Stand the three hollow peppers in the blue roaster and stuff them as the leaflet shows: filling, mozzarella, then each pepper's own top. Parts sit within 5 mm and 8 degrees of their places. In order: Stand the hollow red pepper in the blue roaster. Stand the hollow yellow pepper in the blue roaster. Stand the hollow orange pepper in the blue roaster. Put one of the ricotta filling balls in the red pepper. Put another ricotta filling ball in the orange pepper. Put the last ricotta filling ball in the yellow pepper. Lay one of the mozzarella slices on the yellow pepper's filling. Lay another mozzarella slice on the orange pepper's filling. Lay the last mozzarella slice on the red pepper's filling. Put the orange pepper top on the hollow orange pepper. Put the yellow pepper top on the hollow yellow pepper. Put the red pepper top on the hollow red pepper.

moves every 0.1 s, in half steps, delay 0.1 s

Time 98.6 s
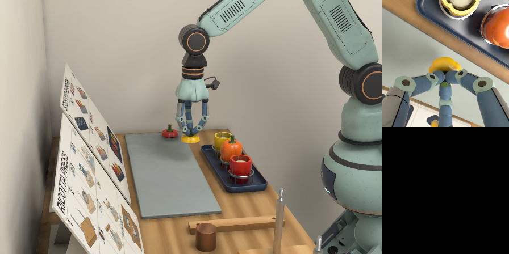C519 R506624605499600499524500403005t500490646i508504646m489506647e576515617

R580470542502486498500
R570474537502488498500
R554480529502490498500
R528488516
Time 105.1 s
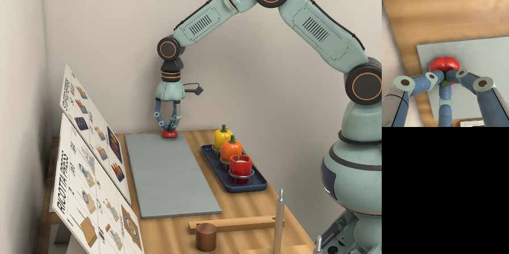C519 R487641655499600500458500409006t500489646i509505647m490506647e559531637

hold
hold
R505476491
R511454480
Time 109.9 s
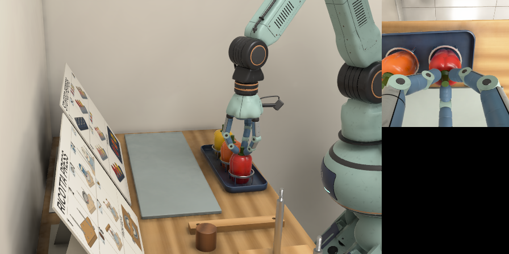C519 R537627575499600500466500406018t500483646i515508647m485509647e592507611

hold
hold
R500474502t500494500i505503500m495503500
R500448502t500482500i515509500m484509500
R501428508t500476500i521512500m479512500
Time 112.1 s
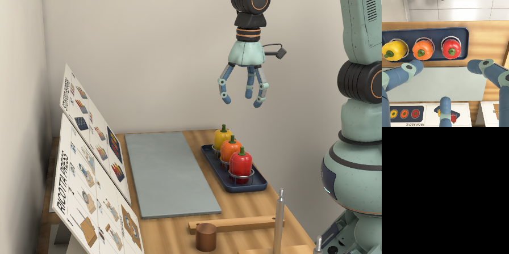C519 R537595580499600500466500406069t500457646i537521647m463522646e608502620

done
